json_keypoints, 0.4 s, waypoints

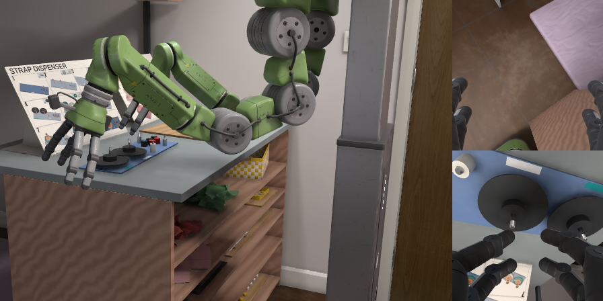R 600 -4 105, 45 17 -88, -35 94 1, 27, tips 18 -21 146, 18 22 146, -18 20 146, -18 -21 146. L 425 541 133, 30 29 -91, 82 -57 8, 126, tips 18 74 147, 18 -74 147, -18 -74 147, -18 74 147. Base. Camera -258 1430 449, 34 -91 -24, -93 -36 3
{"right": {"points": [545.9, -24.8, 210.3, 607.8, -26.4, 104.8, 591.4, 18.1, 105.1], "thumb": [18.4, -21.1, 145.9], "index": [18.4, 22.3, 146.0], "middle": [-18.4, 20.4, 145.7], "ring": [-18.4, -20.8, 145.6]}, "left": {"points": [389.3, 505.9, 241.7, 484.7, 499.5, 138.8, 365.5, 583.1, 126.7], "thumb": [18.4, 74.0, 146.6], "index": [18.4, -74.1, 146.5], "middle": [-18.4, -74.1, 146.5], "ring": [-18.4, 74.1, 146.5]}, "base": [0.0, 0.0, 0.000]}

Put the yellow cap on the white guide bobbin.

{"right": {"points": [520.3, -152.8, 202.6, 578.0, -174.2, 96.7, 575.2, -124.3, 96.8], "thumb": [18.4, -22.5, 146.8], "index": [18.4, 23.1, 146.6], "middle": [-18.4, 22.6, 146.5], "ring": [-18.4, -22.8, 146.4]}, "left": {"points": [389.4, 506.4, 241.3, 484.8, 500.0, 138.4, 365.6, 583.6, 126.4]}}
